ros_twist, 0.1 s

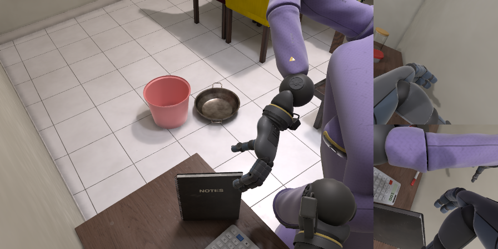R 454 155 1034, 77 17 -62, -17 98 7, 83, tips 17 -11 104, 26 92 107, 7 92 107. L 403 484 1139, 79 58 -22, 60 -80 6, 83, tips 17 11 104, 26 -92 107, 7 -92 107. Camera 464 568 1608, 16 -66 -73, -98 -16 -6

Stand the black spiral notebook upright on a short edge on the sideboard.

right_twist: {linear: {x: -0.107, y: -0.020, z: 0.158}, angular: {x: 0.52, y: 0.07, z: 0.00}}
right_gripper: {position: 0.083}
right_thumb: {thumb_x: 0.000, thumb_y: 0.000, thumb_z: 0.000}
right_index: {index_x: 0.000, index_y: 0.000, index_z: 0.000}
right_middle: {middle_x: 0.000, middle_y: 0.000, middle_z: 0.000}
left_twist: {linear: {x: 0.000, y: 0.000, z: 0.000}, angular: {x: 0.00, y: 0.00, z: 0.00}}
left_gripper: {position: 0.083}
left_thumb: {thumb_x: 0.000, thumb_y: 0.000, thumb_z: 0.000}
left_index: {index_x: 0.000, index_y: 0.000, index_z: 0.000}
left_middle: {middle_x: 0.000, middle_y: 0.000, middle_z: 0.000}
